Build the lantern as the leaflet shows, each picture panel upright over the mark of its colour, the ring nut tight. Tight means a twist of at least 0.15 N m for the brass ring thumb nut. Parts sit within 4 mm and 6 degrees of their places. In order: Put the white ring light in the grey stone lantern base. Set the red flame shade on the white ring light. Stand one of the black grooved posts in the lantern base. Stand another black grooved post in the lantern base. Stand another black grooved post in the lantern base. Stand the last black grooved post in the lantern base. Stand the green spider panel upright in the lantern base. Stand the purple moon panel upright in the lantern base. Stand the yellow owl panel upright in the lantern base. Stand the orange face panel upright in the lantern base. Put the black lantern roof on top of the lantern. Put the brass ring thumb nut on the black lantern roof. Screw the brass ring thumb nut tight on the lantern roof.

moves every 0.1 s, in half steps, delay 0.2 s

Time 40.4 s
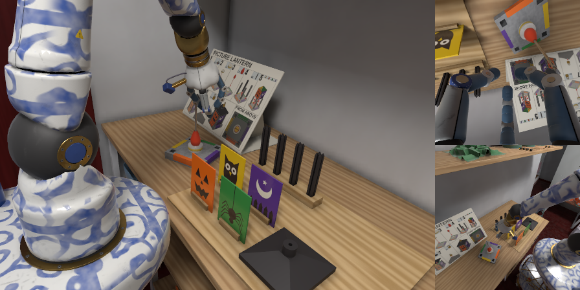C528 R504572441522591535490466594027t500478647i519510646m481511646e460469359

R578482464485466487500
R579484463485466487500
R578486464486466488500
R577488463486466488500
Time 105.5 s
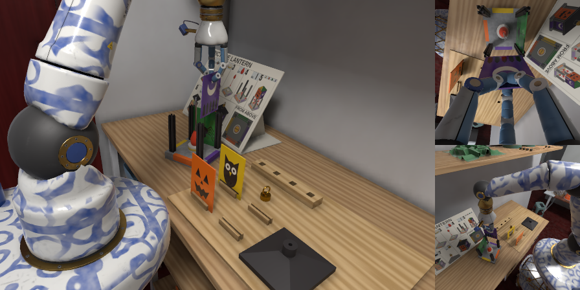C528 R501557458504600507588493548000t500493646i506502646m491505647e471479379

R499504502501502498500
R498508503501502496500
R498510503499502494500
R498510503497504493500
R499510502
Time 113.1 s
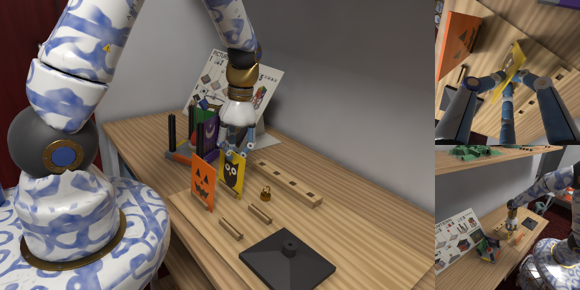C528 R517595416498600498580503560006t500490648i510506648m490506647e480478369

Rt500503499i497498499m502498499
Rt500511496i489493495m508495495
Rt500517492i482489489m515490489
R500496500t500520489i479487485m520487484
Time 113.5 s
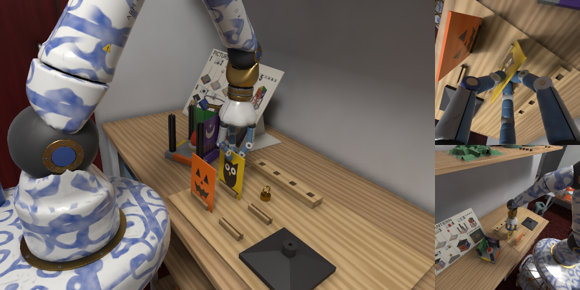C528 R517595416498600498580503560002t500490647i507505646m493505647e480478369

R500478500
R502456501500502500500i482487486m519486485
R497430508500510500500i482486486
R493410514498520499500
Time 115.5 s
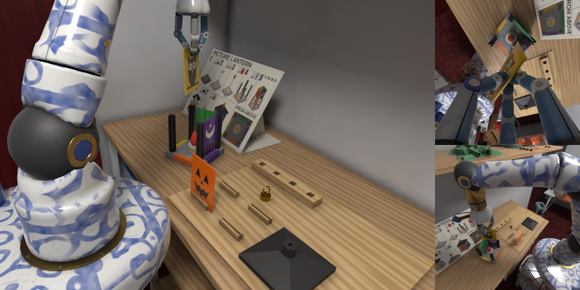C528 R482543466500600500591500458000t500491647i506505646m494504646e465480385

R482572526503518499500
R493556510
R499532502
R500512500500500500500
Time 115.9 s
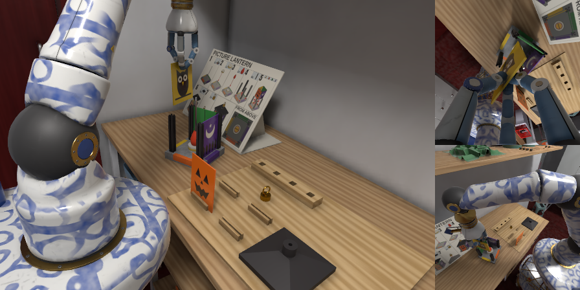C528 R479555471500600500586500449000t500491647i506505646m494504646e465485391

Ri484484486m516484486
hold
R501500498
R501502498502500501500
R503506499503502502500
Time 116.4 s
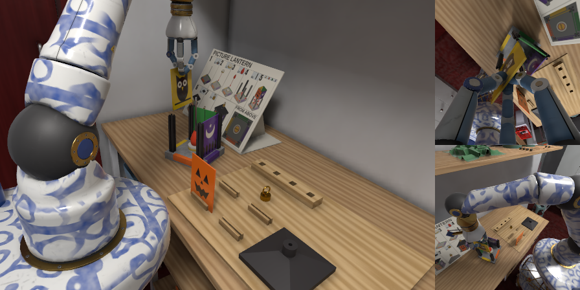C528 R479557472500600500586500449000t500491647i506504646m494504646e465485391

R503508499502502504500
R503508499502502504500
R501508498502502504500
R502506497502502504500
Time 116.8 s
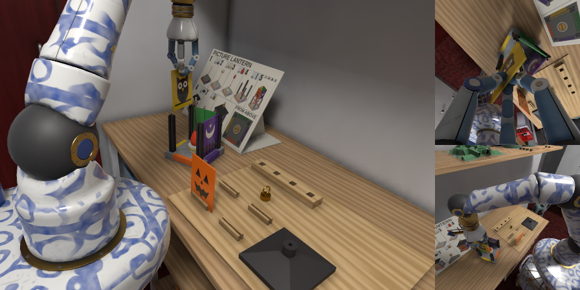C528 R479558472498600502585503447000t500491647i506504646m494504646e466484391

R501508498
R500510500t499519489i485484487m515484487
R500512500
R500512500
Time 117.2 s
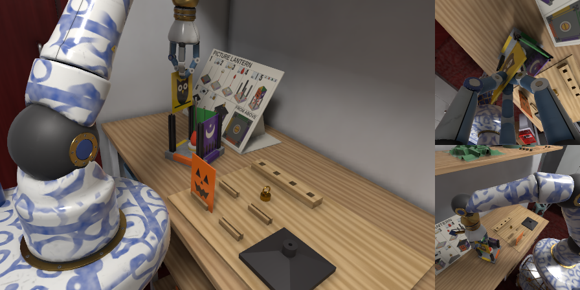C528 R479560471496600503585505447000t500491647i506504646m494504646e466484390

R500512500
R500512500
R501510498
R501510498
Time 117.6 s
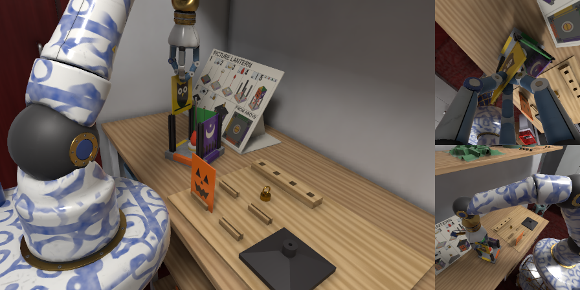C528 R479562471496600503585505447000t500491647i506504646m494504646e467485391

hold
hold
Rt499519488i486483487
hold
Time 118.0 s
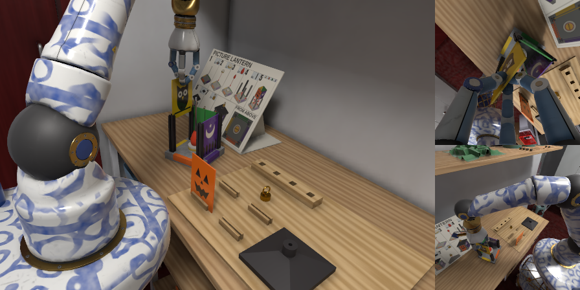C528 R479564471496600503585505447000t500491647i506504646m494504646e467485391

R500502500
R500518500
R500536500500498500500
R497548501t499520488i487484488m514485488
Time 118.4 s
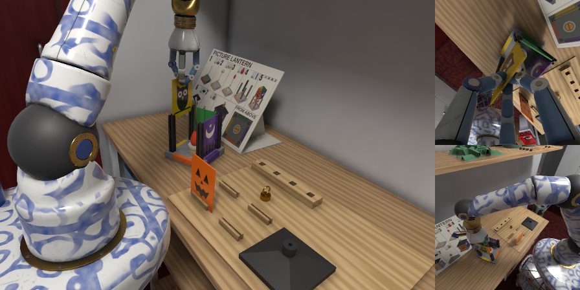C528 R479565471496600503585505447000t500490647i506503646m494503646e467485391

R499552502
R500554500500498500500
R500554500
R498554499
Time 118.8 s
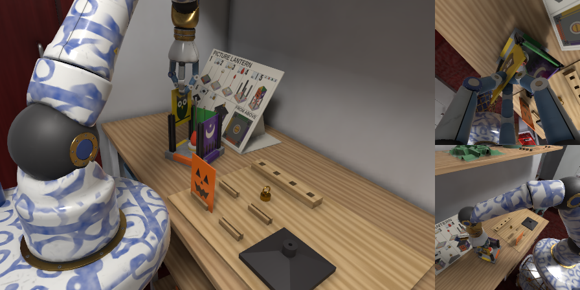C528 R479576472496600503585504448000t500490647i506504646m494503646e468487394

R500554500501498498500
R500544500
R500534500
R498524499
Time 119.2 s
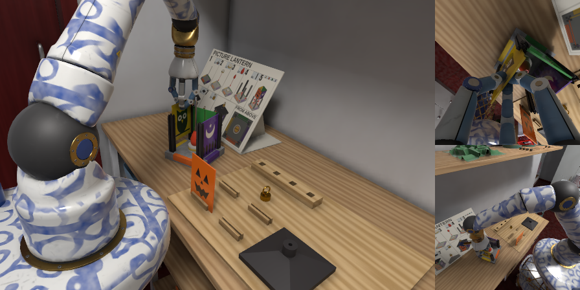C528 R479587472497600503586504449000t500490647i506504646m494503646e469490397

R500516500t499520488i488484488m513484488
R500508500
hold
hold
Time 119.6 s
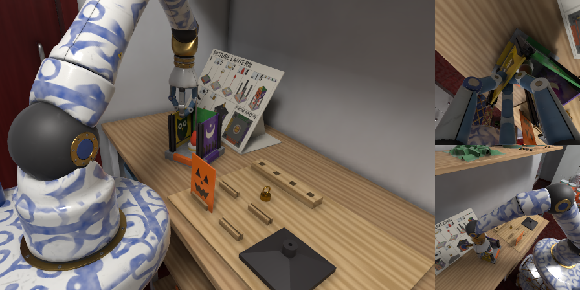C528 R479591472497600503586504449000t500490647i506504646m494503646e469491398

Rt499516492i491487492m510488492
R500498500t500505498i497495498m503496498
Rt500499500i501500500m499500500
Ri501501500m499501500
Rt500499499i502501499m498501499
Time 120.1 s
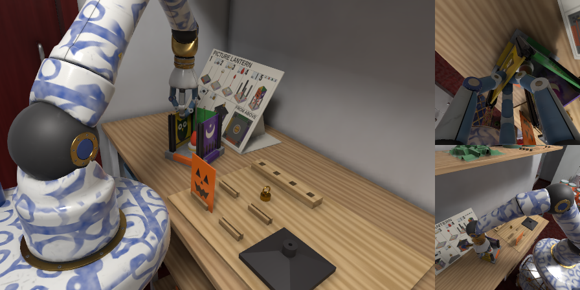C528 R479591472497600503586504449002t500489648i507504646m493504647e469491398

Rt500498499
Rt500495499i505502500m494503500
Rt500492499i509504500m491505500
Rt500495500i508504501m493504501
Ri505503501
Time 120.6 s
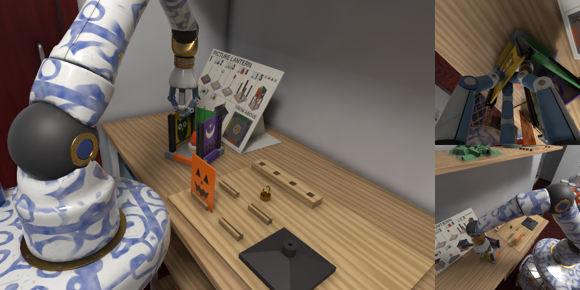C528 R479591472497600503586504449010t500485647i510506645m489506646e469491398

R500496500t500499500i503502501m498501500
R500480500
R500460500m499501500
R501434498503504499500
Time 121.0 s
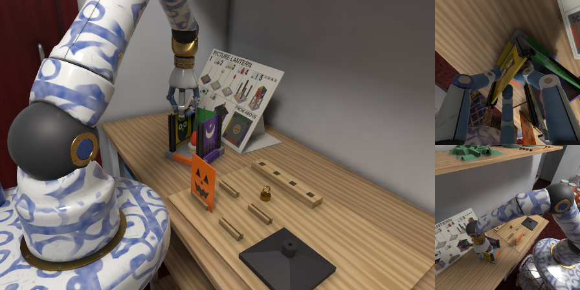C528 R479590472497600503586504449022t500480647i516509646m484509646e469491398

R503420492506512499500
R510414478511520498500
R519422462517526497500
R529442444519530496500
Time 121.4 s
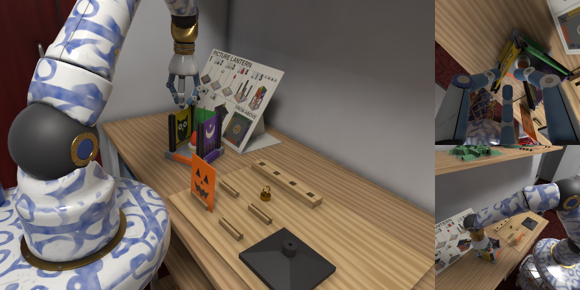C528 R480576471498600506583505445024t500480647i517510646m483510646e466484390

R534470429521532495500
R537498419521532495500
R533518413521532495500
R531534412517532497500
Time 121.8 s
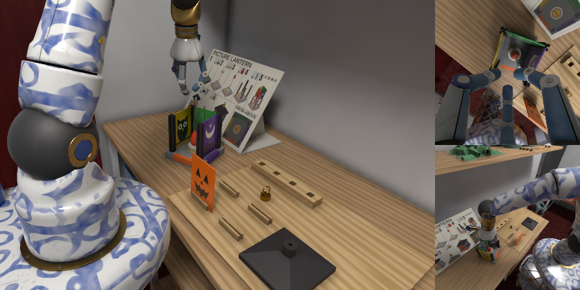C528 R486566459504598521570513429024t500480647i517510646m483510646e461473371

R529544408513534499500
R525550408503534502500
R522550408497534505500
R519544413489532509500
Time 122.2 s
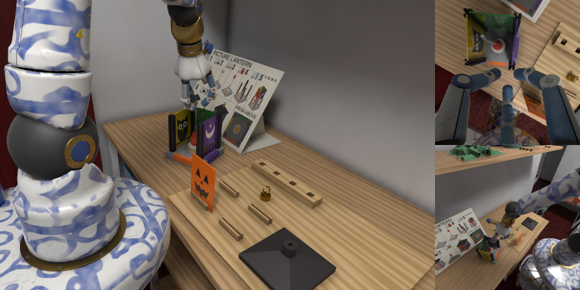C528 R493575438512595530548521415024t500480647i517510646m483510646e456469359

R515536418482532512500
R511526425478528514500
R508518428474524516500
R507510430474522516500
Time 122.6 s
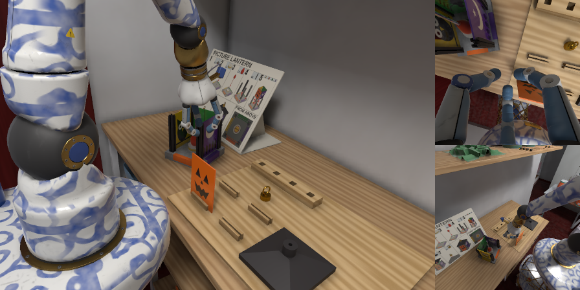C528 R496583420510598518527515405024t500480647i517510646m483510646e457469357

R508504432474520516500
R506500439482514512500
R506496449490508508500
R502494470
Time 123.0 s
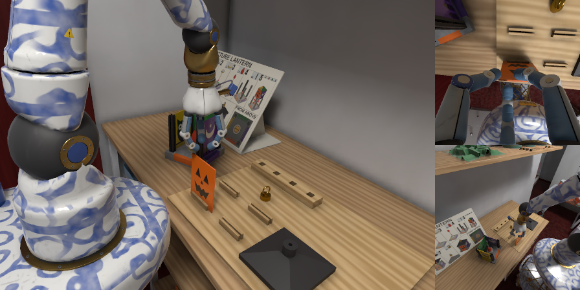C528 R497585407501600503513503401024t500480647i517510646m483510646e458469357

R501496488
hold
hold
R503516502497498501500
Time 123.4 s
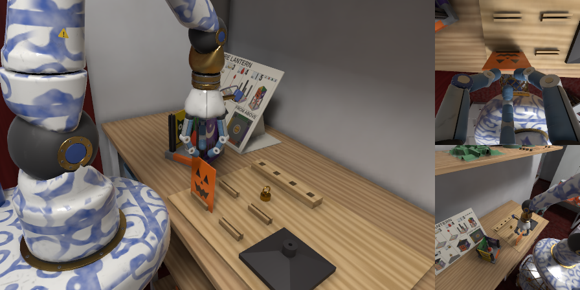C528 R498584402499600501511501401024t500480647i517510646m483510646e457469355

R507530505496498502500
R507540505496500502500
R503540502497500501500t500503500i498499500m502498500
R500532500t500505500i496498500m504497500
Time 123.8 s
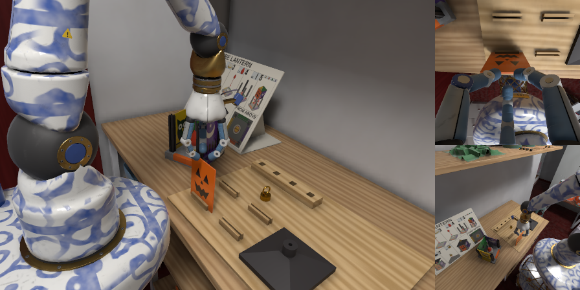C528 R499588402498600499511499401024t500480647i517510646m483510646e461470360

R500522500t500505500
Rt500505500i496497500m504498500
Rt500505500i496497500m504498500
R500500500t500505500i496497500m504498500
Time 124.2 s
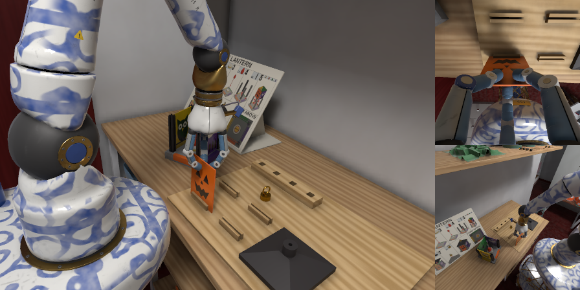C528 R499595402498600497512498401015t500485647i514508647m486508647e464471363

Rt500505500i495498500m504497500
Rt500505500i495498500m505497500
Rt500505500i495498500m500500499
Rt500502499i498499499m503498499
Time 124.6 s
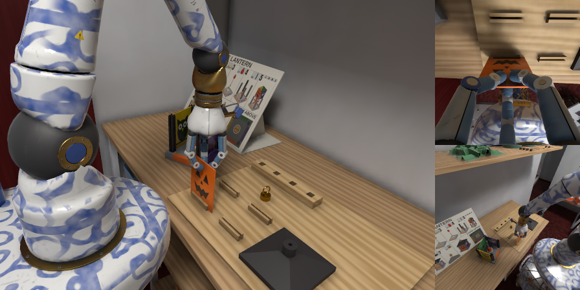C528 R499595402498600498512498401005t500490647i509505647m490506647e464471363

Rt500507496i491495494m511494494
Rt500513492i484491488m519489488
Rt500517490i480489485m523487484
R500496500t500516490m522487484
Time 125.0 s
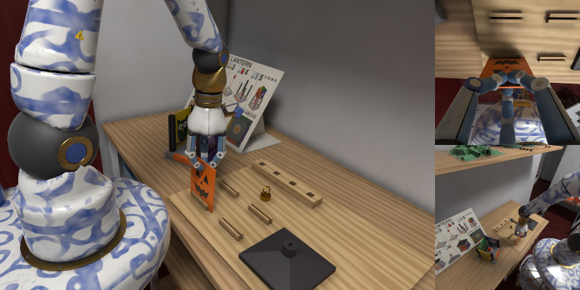C528 R499595402498600498511498401000t500493646i506503645m491505647e464471363

R500480500
R499462504i481489486
R495450525500496500500
R488446550500490500500
R479444573500484500500
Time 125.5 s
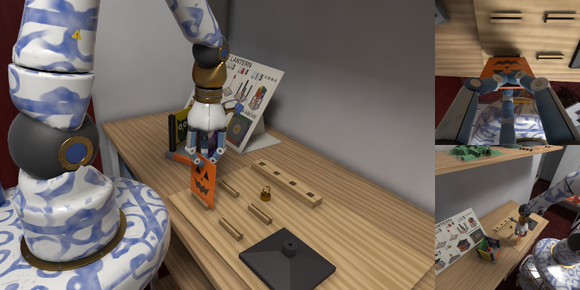C528 R499589403498600498512498401000t500494646i506503645m492505647e461470360

R475440585501480498500
R472440593503478499500
R471440594503478499500
R472438593503478499500
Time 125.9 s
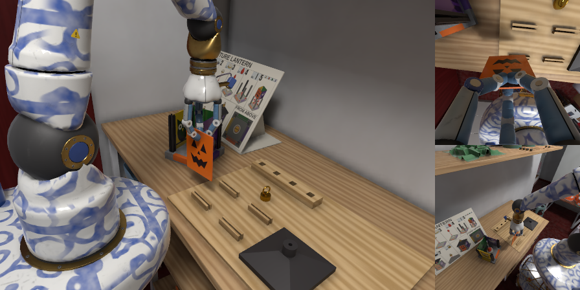C528 R494577419500600498524498403000t500494646i506503645m492505646e459470362

R472438593501478498500
R472438593501478498500
R473442588502480501500
R475450578502484501500
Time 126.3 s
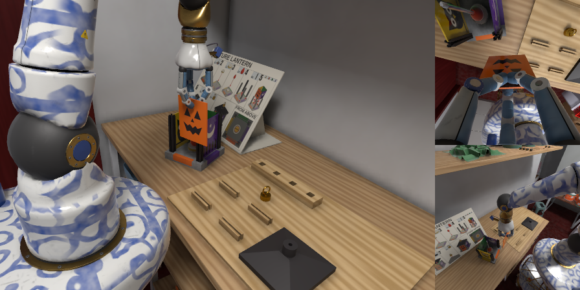C528 R488563441501600499541498409000t500494646i506503645m492505646e460472370

R482466561501490498500m522486484
R490488539501494498500
R494506520
R498508506
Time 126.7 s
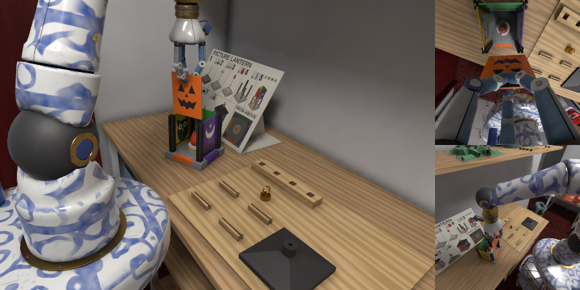C528 R484555453502600499548498412000t500494646i506503645m492505646e461476378

Rm521486484
hold
R500500500
hold
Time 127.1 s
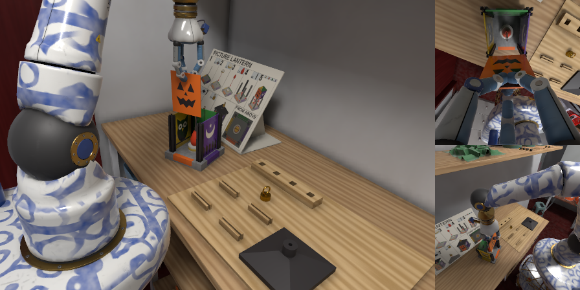C528 R483556455501600499548499413000t500494646i506503645m492505646e461476378

R500504500498504503500
R502510501497508505500e514506507
R502512501497508505500
R503510499497508505500
R501510498
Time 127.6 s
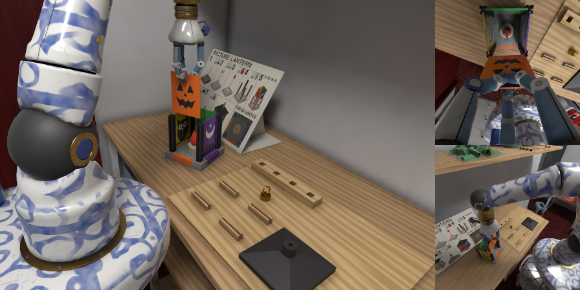C528 R483558455499600498545498411000t500494646i506503645m492505646e463477380

R503512499
R502512501
R500510500
R500510500
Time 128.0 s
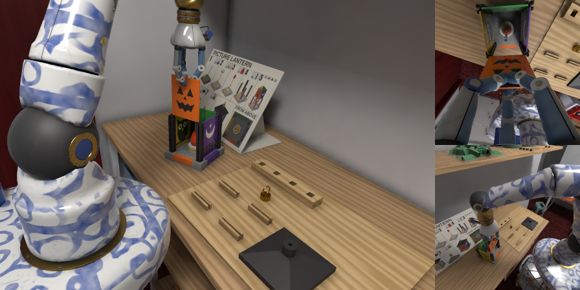C528 R484561455497600497543498410000t500494646i506503645m492505646e464478381

R501510498
R500512500
R500512500
hold
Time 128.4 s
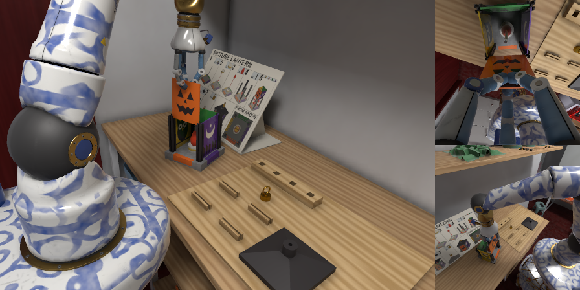C528 R484563455497600497543498410000t500494646i506503645m492505646e464478381

Rt500516490m520486485
hold
hold
R500518500
R500536500
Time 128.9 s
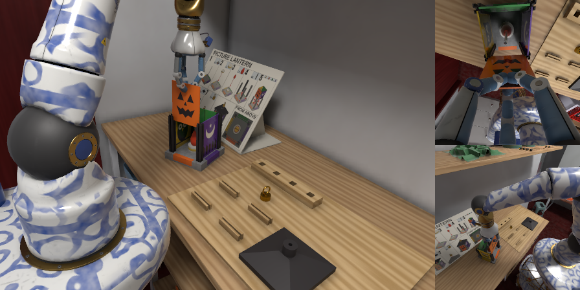C528 R484564455497600497543498410000t500494646i506503645m492505646e464478382

R500550500
R498554499498500499500
R498554499
R500554500
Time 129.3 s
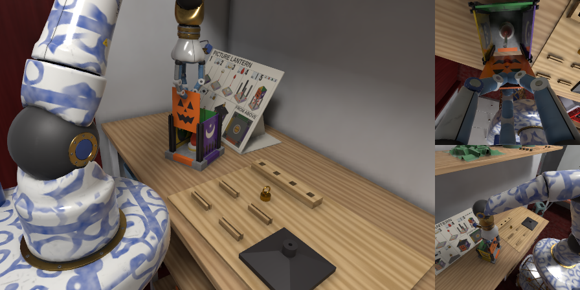C528 R484573455498600496543497410000t500494646i506503645m492505646e465480384

R500554500
R501552498
R500542500
R500534500
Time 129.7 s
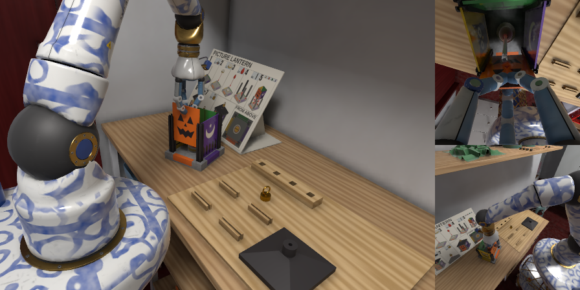C528 R484585455498600496543497410000t500494646i506503645m492505646e466483388

R500524500
R501516498
R501508498
hold
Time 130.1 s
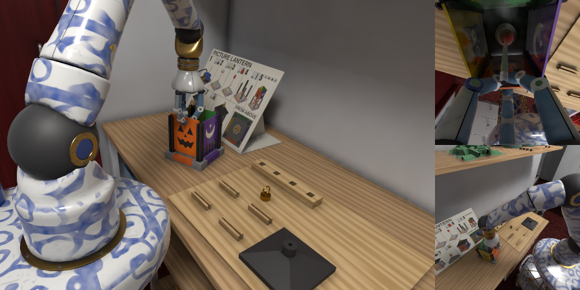C528 R484590455498600496543497410000t500494646i506503645m492505646e467485391

R500500500
hold
Rt500513492i485492490m515489490
Rt500504498i495497497m505496497
R500498500t500499500i501500500m499500500
Rt500499500i501501500m499501500
Rt500499500i501501500m499501500
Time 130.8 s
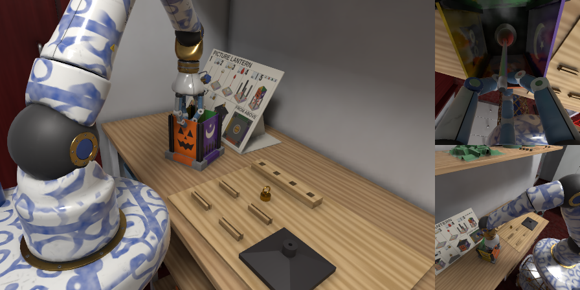C528 R484591455498600496543497410002t500492646i507503646m490506647e467485391

Rt500498499i502501499m499501499
Rt500494500i505503500m496502499
Rt500491500i508505500m493504499
Ri507505501m495503500
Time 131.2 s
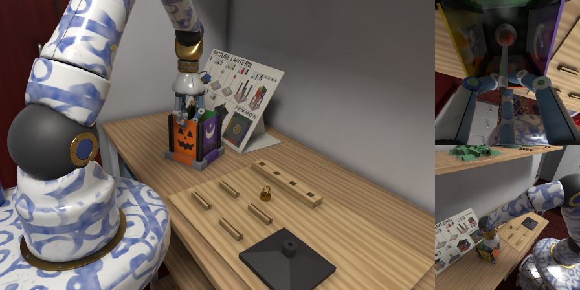C528 R484591455498600496543497410010t500488646i511505645m487508646e467485391

Rt500495500m497501500
R500496500t500497500i503502501m498500500
R500478500t500492500i507504500m494503500
R499460497t500491500i508505500m493504500
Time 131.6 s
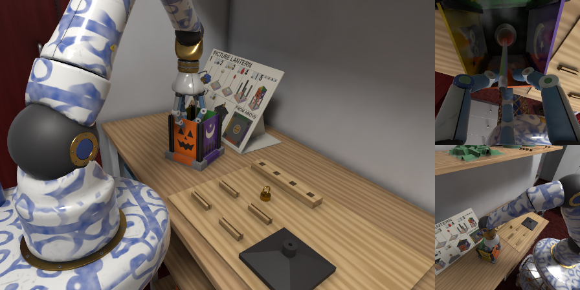C528 R484590455498600496543497410022t500481646i516509646m483510646e467485391

R504450491501498498500i507504500
R511450481504494498500
R526464455508488496500
R539484430513480492500
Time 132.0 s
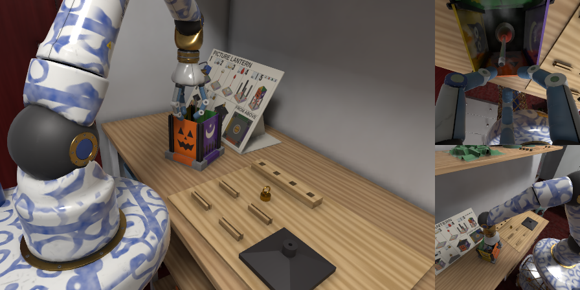C528 R485581453499600497545498410038t500473646i524513646m477513646e466481385

R545500417516474487500
R546510415517472483500
R546516415514472480500
R548520414512470479500
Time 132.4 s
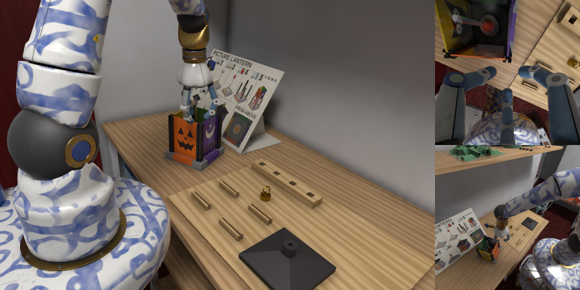C528 R494580438507599509559503420039t500472646i524514646m476514646e462473370

R550522410509470477500
R551522409504470476500
R551522409500470476500
R552522407494470477500
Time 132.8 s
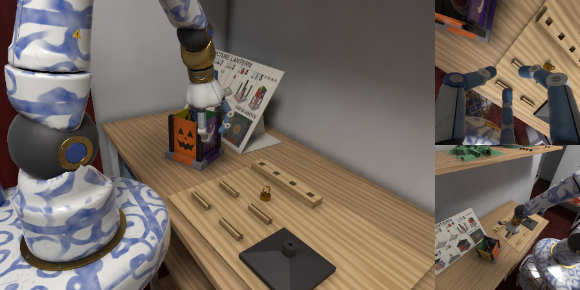C528 R504585419520596519575497434039t500472646i524514646m476514646e459469358

R554520404490470479500
R554518404486470481500
R554518404483470486500
R557518403480468491500
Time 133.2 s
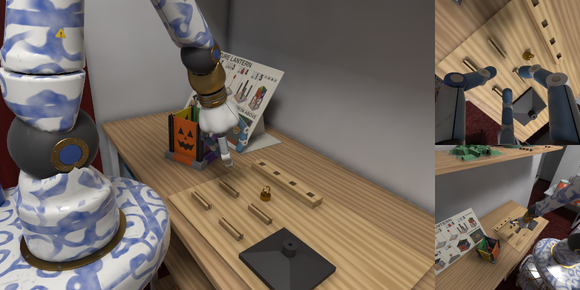C528 R516589400530593519586482453039t500472646i524514646m476514646e458468353

R560514403479470495500
R561514401480468498500
R558514402482468502500
R560514403482468505500
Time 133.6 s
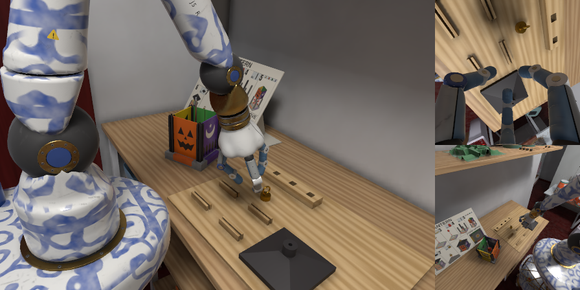C528 R528593380531594514593473476039t500472646i524514646m476514646e463469350

R556516408485472507500
R551520416490476508500
R537524436494486505500
R524524458
